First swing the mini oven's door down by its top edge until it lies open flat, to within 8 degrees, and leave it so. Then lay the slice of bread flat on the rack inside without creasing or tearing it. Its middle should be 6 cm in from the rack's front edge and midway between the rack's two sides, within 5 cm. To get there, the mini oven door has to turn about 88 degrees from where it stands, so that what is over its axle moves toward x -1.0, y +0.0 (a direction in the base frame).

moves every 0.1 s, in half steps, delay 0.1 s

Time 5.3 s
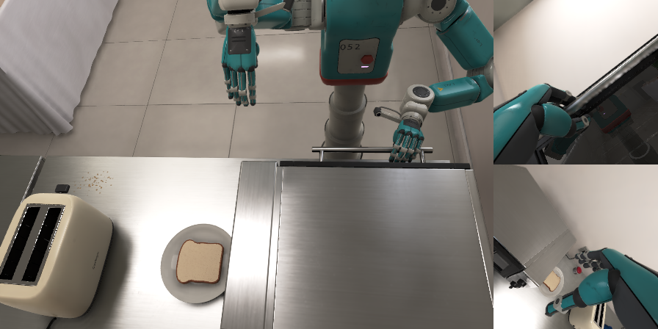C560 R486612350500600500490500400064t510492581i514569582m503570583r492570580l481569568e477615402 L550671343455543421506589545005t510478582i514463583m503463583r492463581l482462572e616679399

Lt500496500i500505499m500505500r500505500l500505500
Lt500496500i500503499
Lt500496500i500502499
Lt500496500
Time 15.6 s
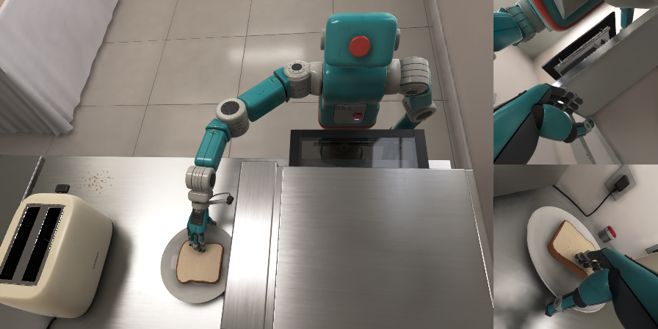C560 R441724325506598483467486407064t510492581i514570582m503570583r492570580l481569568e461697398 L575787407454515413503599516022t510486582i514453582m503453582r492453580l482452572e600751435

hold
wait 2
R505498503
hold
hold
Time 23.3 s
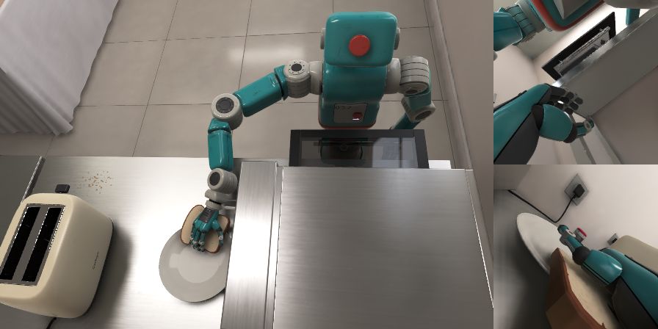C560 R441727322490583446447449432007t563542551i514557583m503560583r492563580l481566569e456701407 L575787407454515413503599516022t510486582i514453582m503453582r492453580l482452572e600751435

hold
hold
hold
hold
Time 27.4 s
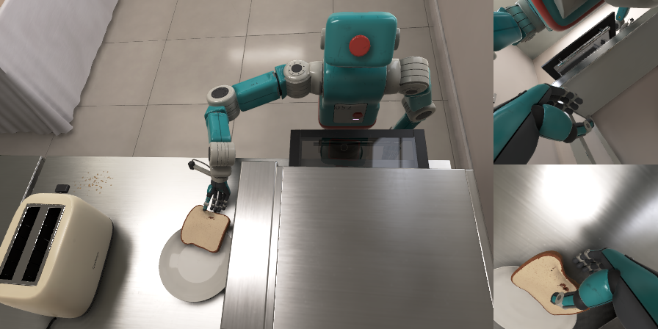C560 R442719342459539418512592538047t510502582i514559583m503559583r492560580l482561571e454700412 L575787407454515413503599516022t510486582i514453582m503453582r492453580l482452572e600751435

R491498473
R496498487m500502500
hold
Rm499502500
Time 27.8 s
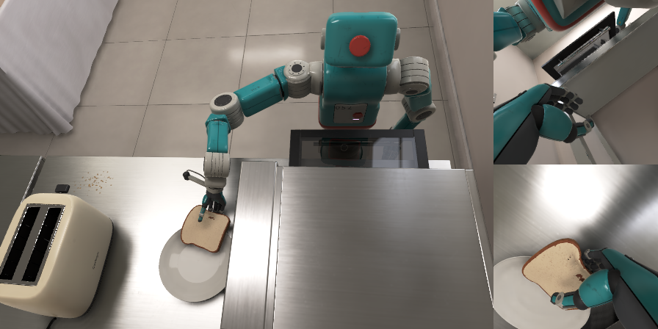C560 R440719336459539418512592538047t510502582i514559583m503559583r492560580l482561571e457700406 L575787407454515413503599516022t510486582i514453582m503453582r492453580l482452572e600751435

hold
Rt500504500i500495500m500501500r500495500l499499500
Rt501514500i500488500r499488500l497495502
Rt502519500i501491501m500497500r499489501l497488503
Ri501492501m500489500r499490501l499487502
Ri500492500r500491500l500493501
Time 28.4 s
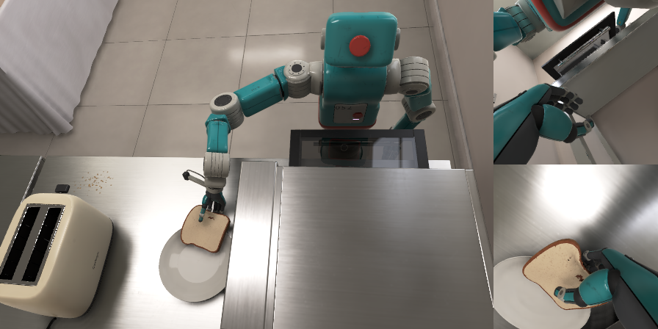C560 R440719336459539418512592538032t511513583i514550583m503558583r491551580l479556573e457700406 L575787407454515413503599516022t510486582i514453582m503453582r492453580l482452572e600751435

Ri499490500r501491499l500498500
Ri499492499l501497499
hold
Rl502496499
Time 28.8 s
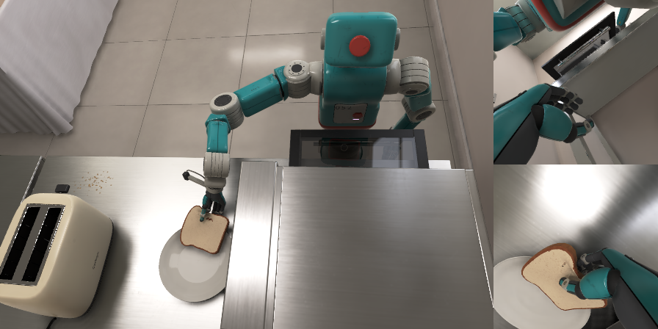C560 R440719336459539418512592538014t512521583i514542584m503548583r492541580l479548574e457700406 L575787407454515413503599516022t510486582i514453582m503453582r492453580l482452572e600751435

Rl502496499
Rl502496499
Rl501497499
hold
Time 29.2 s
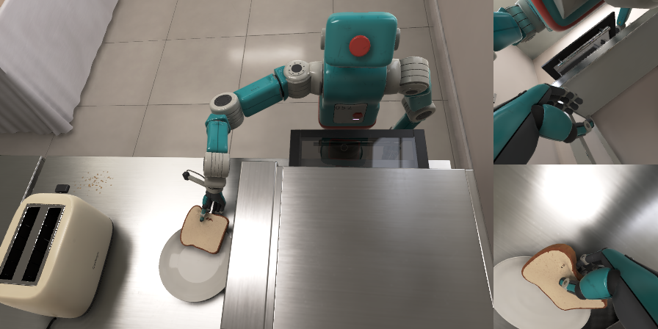C560 R440719336459539418512592538013t512521583i514540583m503548583r492540580l482542573e457700406 L575787407454515413503599516022t510486582i514453582m503453582r492453580l482452572e600751435

hold
R503486506489500504500
R504474510477498508500
R504466513471496509500
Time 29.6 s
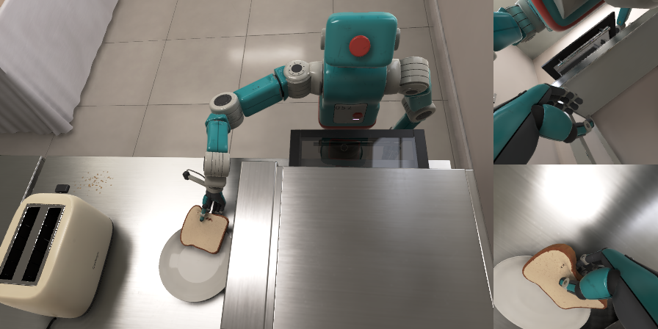C560 R440718336459536416511593535013t512521583i514540583m503548583r492540580l482541572e456700407 L575787407454515413503599516022t510486582i514453582m503453582r492453580l482452572e600751435

R505462515469494509500
R505460519467492510500
R504458524467490510500
R504460526471488509500
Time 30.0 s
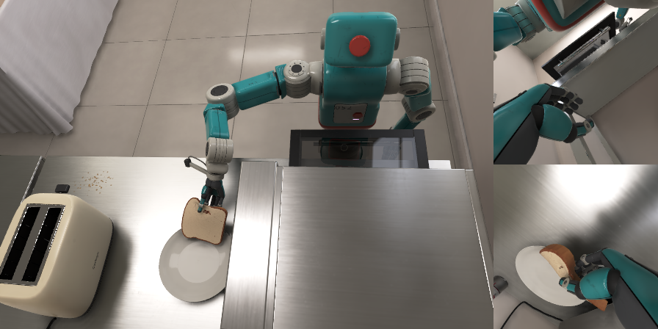C560 R440710339461514409504599514013t512522583i514540583m503548583r492540580l482541572e453700416 L575787407454515413503599516022t510486582i514453582m503453582r492453580l482452572e600751435

R504466524477488506500
R503478516486492502500
R501490506494498501500
hold
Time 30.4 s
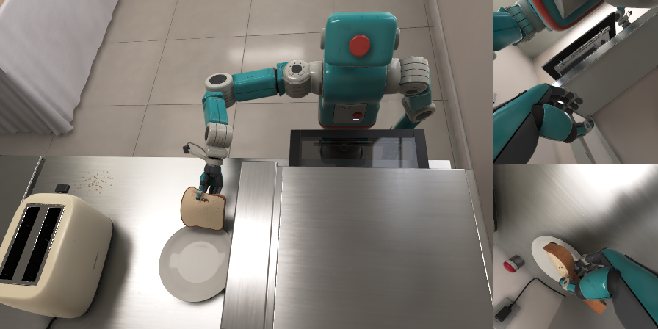C560 R441703343467497406499600497013t512522583i514540583m503548583r492540580l482541572e451699425 L575787407454515413503599516022t510486582i514453582m503453582r492453580l482452572e600751435

hold
hold
hold
hold
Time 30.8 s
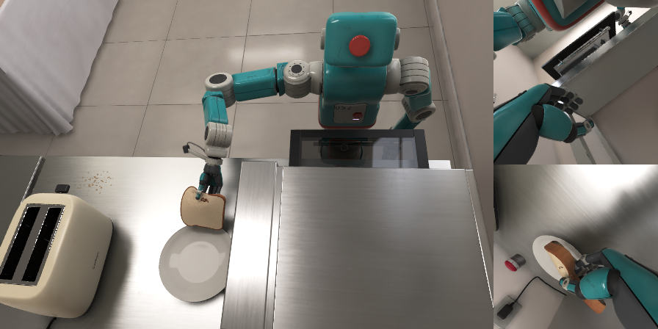C560 R441703343467496406499600497013t512522583i514540583m503548583r492540580l482541572e451699425 L575787407454515413503599516022t510486582i514453582m503453582r492453580l482452572e600751435

hold
R502494502 L502496502
R503484504e500488498 L502486502e502486500
R503466504e500472498 L500470500e498472498
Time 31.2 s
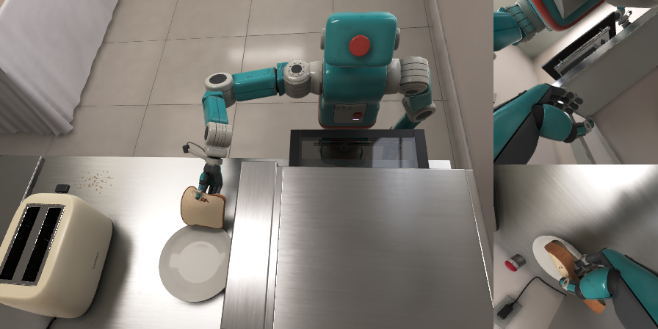C560 R441703343467497406499600497013t512522583i514540583m503548583r492540580l482541572e451699425 L575786407454515413503599516022t510486582i514453582m503453582r492453580l482452572e601750435

R503452504e502462498 L500454500e504456499
R502444502e501462494 L500444502e516448501
R502444502e503462491 L502444502e516448501
R502448502e501462494 L502450502e508452499
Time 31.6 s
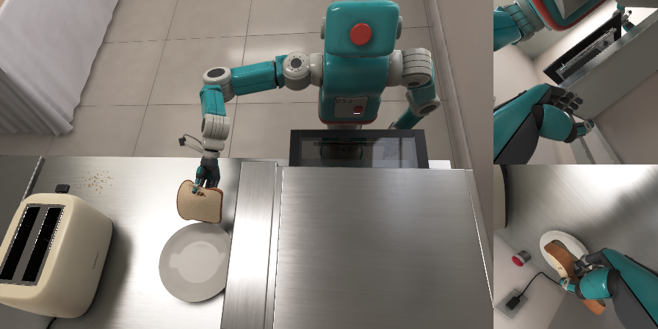C560 R441692343467496406499600497013t512522583i514540583m503548583r492540580l482541572e452690424 L575776407454515413502599516022t510486582i514453582m503453582r492453580l482452572e603739435

R502454502e501462496 L502454502e502456498
R502456502e501464496 L500456502e500456498
R502462502e502466498 L502462502e492462499
R502474500e502472498 L502474502e480472499
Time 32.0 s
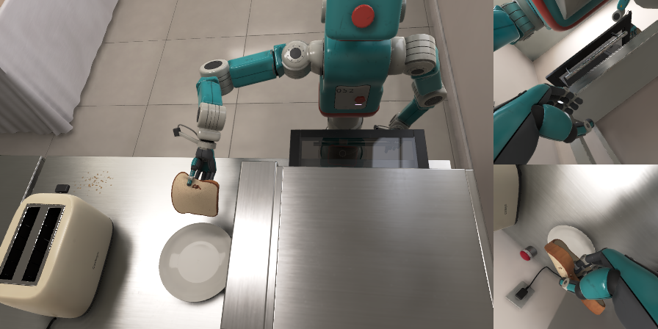C560 R441683343467496406499600497013t512522583i514540583m503548583r492540580l482541572e452682424 L575766407454515413503599516022t510486582i514453582m503453582r492453580l482452572e603730435

Re502490498 Le484488499
R502498502
hold
hold
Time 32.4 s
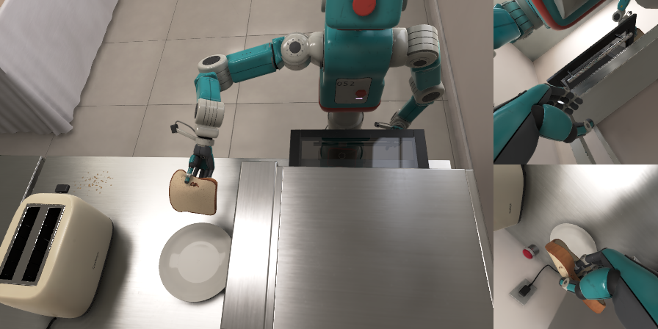C560 R440681343467497406499600497013t512522583i514540583m503548583r492540580l482541572e452681424 L575764407454515413503599516022t510486582i514453582m503453582r492453580l482452572e601729435

hold
hold
hold
hold
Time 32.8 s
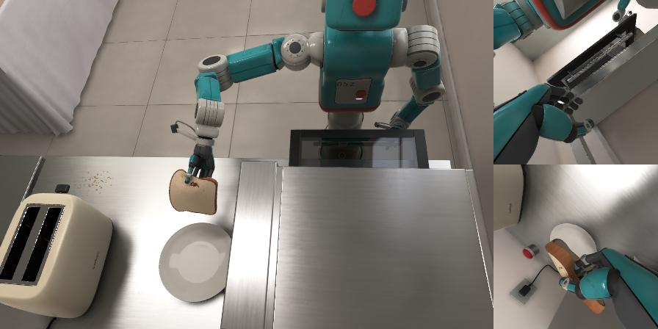C560 R441681343467497406499600497013t512522583i514540583m503548583r492540580l482541572e452681424 L575764407454515413503599516022t510486582i514453582m503453582r492453580l482452572e601729435

hold
hold
R501496516494492503500
R502496532489484504500
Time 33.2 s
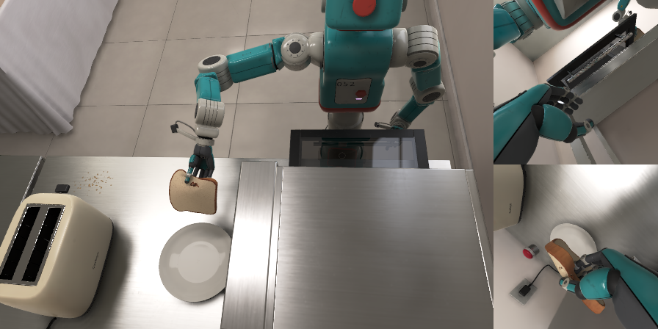C560 R441681343467497406499600497013t512522583i514540583m503548583r492540580l482541572e452681424 L575764407454515413503599516022t510486582i514453582m503453582r492453580l482452572e601729435

R505494550488478502500
R510496559490472502500
R517496564490466500500
R522494567490464500500e521468575
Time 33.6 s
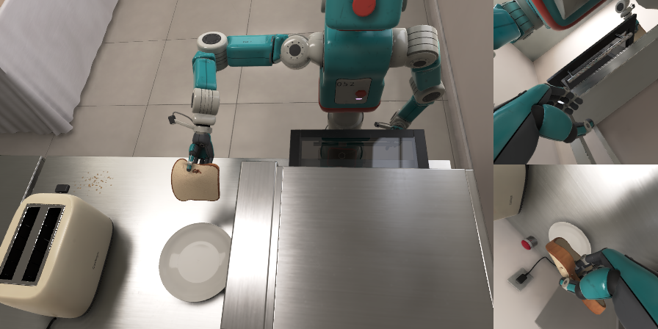C560 R442680353485488402498599488013t512522583i514540583m503548583r492540580l482541572e453668443 L575764407454515413503599516022t510486582i514453582m503453582r492453580l482452572e601729435

R526494567489464498500
R533496561489464496500
R542496554489464496500
R549496548491462495500
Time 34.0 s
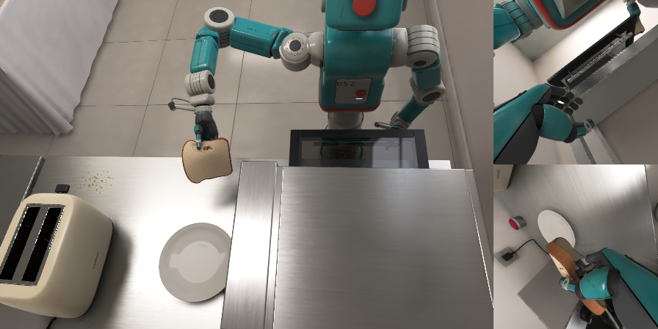C560 R448680366510481402504598481013t512522583i514540583m503548583r492540580l482541572e458670456 L575764407454515413503599516022t510486582i514453582m503453582r492453580l482452572e601729435

R556496543493460495500
R563496536493462493500
R570496528492462491500
R577496521494462491500
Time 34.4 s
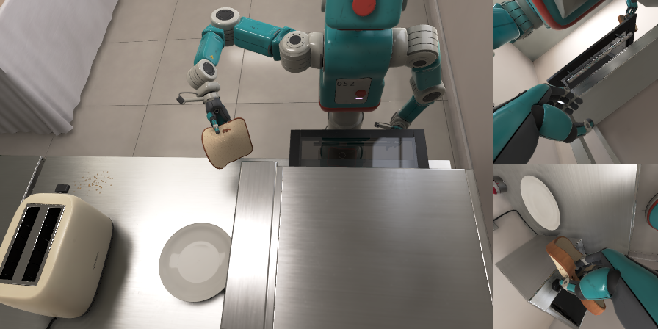C560 R461679375535474410515596478013t512522583i514540583m503548583r492540580l482541572e460676461 L575764407454515413503599516022t510486582i514453582m503453582r492453580l482452572e601729435

R583496512494466491500
R588496503496468490500
R590498493498470490500
R590498482498474490500
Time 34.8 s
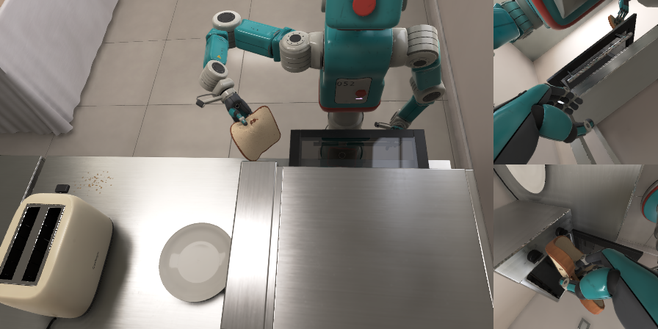C560 R478678377554468422527594480013t512522583i514540583m503548583r492540580l482541572e459678459 L575764407454515413503599516022t510486582i514453582m503453582r492453580l482452572e601729435

R587498475499480492500
R586498469501484492500
R583498461503488491500
R580498456503492493500
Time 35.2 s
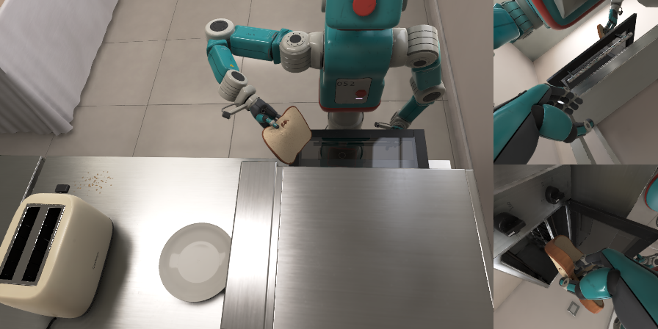C560 R497678371562464430536592485013t512522583i514540583m503548583r492540580l482541572e453676446 L575764407454515412503599516022t510486582i514453582m503453582r492453580l482452572e601729435

R577498450501496494500
R574498447501498494500
R569498443503502493500 L500500502
R566496438503506493500e519516389
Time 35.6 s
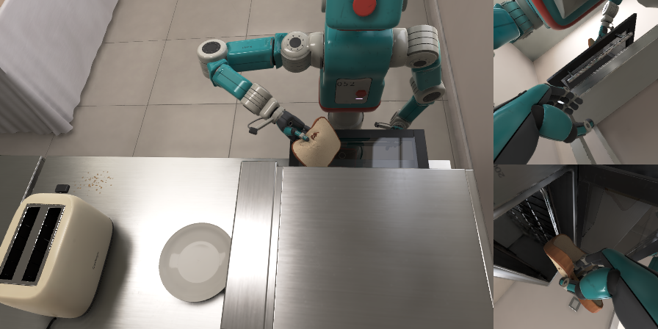C560 R511678361563463432540591487013t512522583i514540583m503548583r492540580l482541572e452678430 L575764407454515413503599516022t510486582i514453582m503453582r492453580l482452572e601729435

R561498433501512494500
R557498429501516496500 L502500502
R550498426501520496500
R546498423502522498500
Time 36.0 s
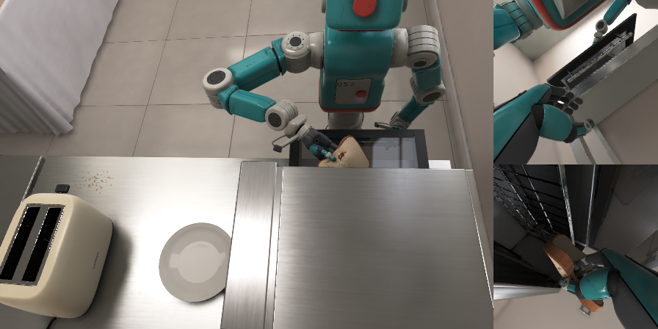C560 R523678346556461427543589485013t512522583i514540583m503548583r492540580l482541572e457682408 L575764407454515413503599516022t510486582i514453582m503453582r492453580l482452572e601729435

R538500424502526498500
R532498427502528498500
R525498435500526498500
R519498444500524500500
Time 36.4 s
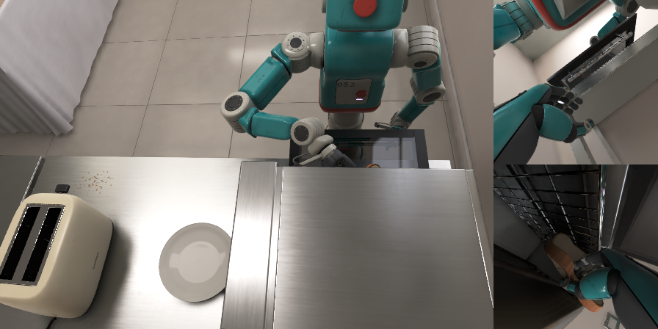C560 R531678330542461418542588479013t512522583i514540583m503548583r492540580l482541572e470687392 L575764407454515413502599516022t510486582i514453582m503453582r492453580l482452572e601729435

R512500453500522500500
R508500466500518502500e533494478
R498506490506508509500
R490514514513498516500
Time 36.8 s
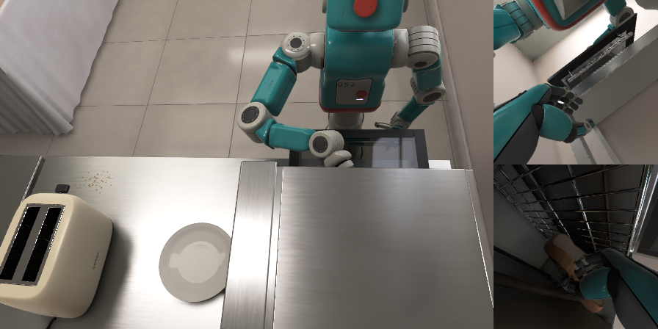C560 R534678319528461412538589473013t512522583i514540583m503548583r492540580l482541572e479688386 L575764407454515412502599516022t510486582i514453582m503453582r492453580l482452572e601729435

R488516524518494519500
R490514524515496518500
R495508515508498511500
hold
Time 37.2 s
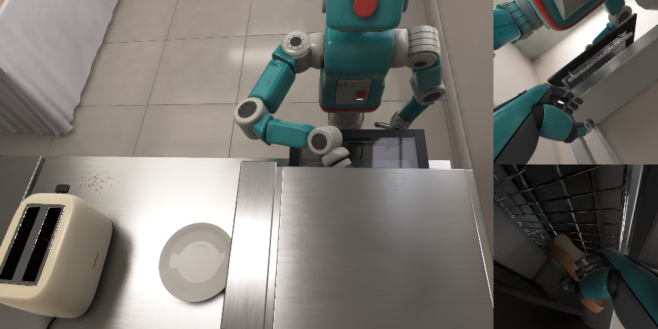C560 R532681322534474410527595483013t512522583i514540583m503548583r492540580l482541572e477684387 L575764407454515413502599516022t510486582i514453582m503453582r492453580l482452572e601729435

hold
hold
hold
R498500502
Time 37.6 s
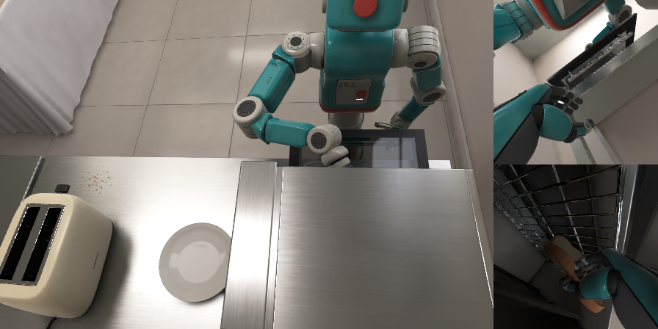C560 R532682322535476409525595484013t512522583i514540583m503548583r492540580l482541572e476683387 L575764407454515413502599516022t510486582i514453582m503453582r492453580l482452572e601729435

hold
hold
R499498504
hold
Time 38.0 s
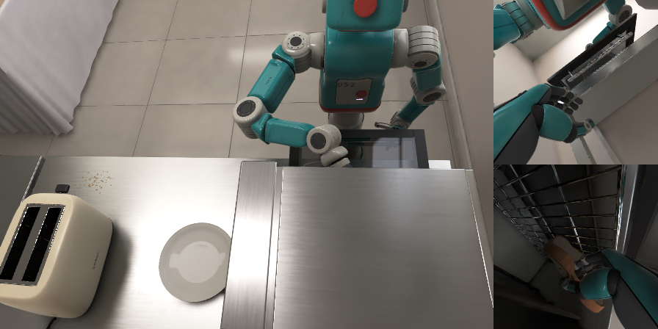C560 R532682322535476409525595484013t512522583i514540583m503548583r492540580l482541572e476684387 L575764407454515413502599516022t510486582i514453582m503453582r492453580l482452572e601729435

hold
hold
Re502488498
Re496470501
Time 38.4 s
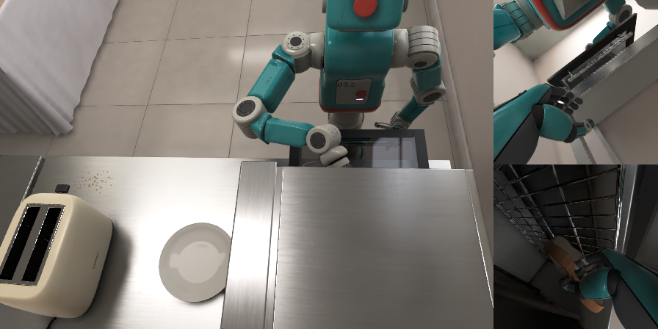C560 R532682322535476409525595484013t512522583i514540583m503548583r492540580l482541572e476683387 L575764407454515413502599516022t510486582i514453582m503453582r492453580l482452572e601729435

Re496456501
Re494448503
Re501452504
Re503458504
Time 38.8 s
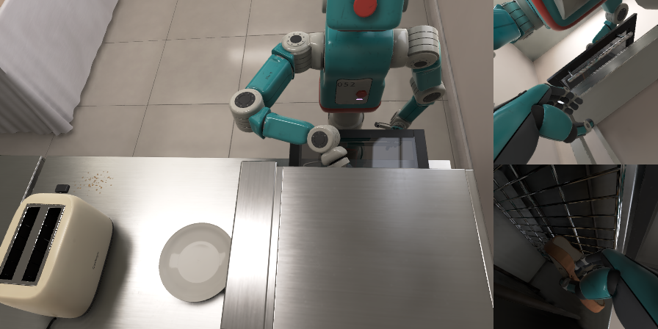C560 R532682322535476409525595484013t512522583i514540583m503548583r492540580l482541572e475673388 L575764407454515412502599516022t510486582i514453582m503453582r492453580l482452572e601729435

R503498493494506499500e510478496
R505494481485514495500
R507494472478522492500
R509494468479526494500
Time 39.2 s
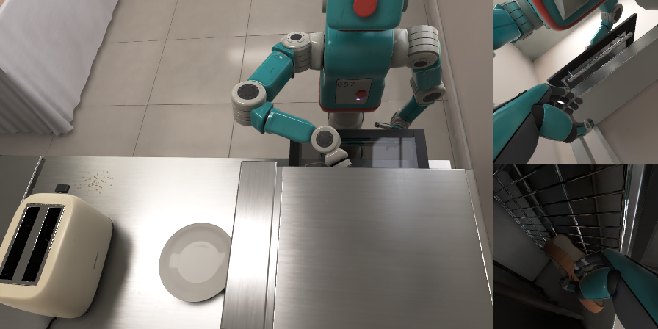C560 R532681319528468409526593476013t512522583i514540583m503548583r492540580l482541572e478673386 L575764407454515413502599516022t510486582i514453582m503453582r492453580l482452572e601729435

R509496470483524495500e541518477
R514500477491518495500e539488479
R513502483495514497500e551430489
R497502496500510502500e533420502
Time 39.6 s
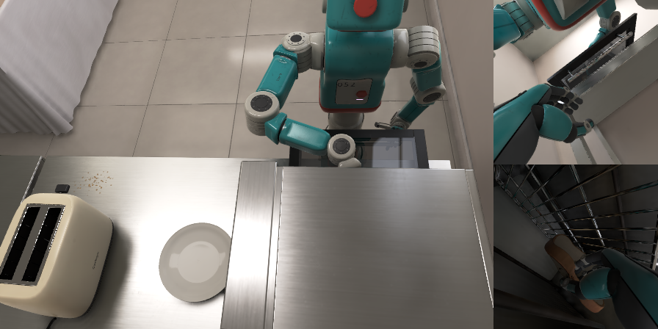C560 R535681313512459410525589463013t512522583i514540583m503548583r492540580l482541572e487669382 L575764407454515412502599516022t510486582i514453582m503453582r492453580l482452572e601729435

R482502513509504507500
R484508525516500507500
R488510526517498507500
R493508519513498506500
